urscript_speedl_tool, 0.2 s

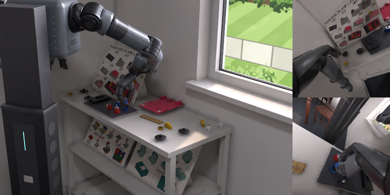R -106 770 2095, -1 100 -1, -87 -1 -50, 16, tips 17 31 123, 25 63 125, 6 64 124, -14 42 56. L -494 655 2254, 0 100 -1, -63 0 -77, 96, tips 17 13 122, 29 -106 123, 6 -107 125, -18 -107 121. Base. Camera 849, 0 34 94, 100 0 0

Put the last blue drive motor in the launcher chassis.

speedl(in_tool([-0.011, 0.000, 0.076, 0.02, -0.04, 0.00]), a=5) # right
rq_move(250) # right
set_thumb([0.000, 0.000, 0.000]) # right
set_index([0.000, 0.000, 0.000]) # right
set_middle([0.000, 0.000, 0.000]) # right
set_ring([0.000, 0.000, 0.000]) # right
speedl(in_tool([0.000, 0.000, 0.000, 0.00, 0.00, 0.00]), a=5) # left
rq_move(0) # left
set_thumb([0.000, 0.000, 0.000]) # left
set_index([0.000, 0.000, 0.000]) # left
set_middle([0.000, 0.000, 0.000]) # left
set_ring([0.000, 0.000, 0.000]) # left
set_base([0.000, 0.000, 0.00])
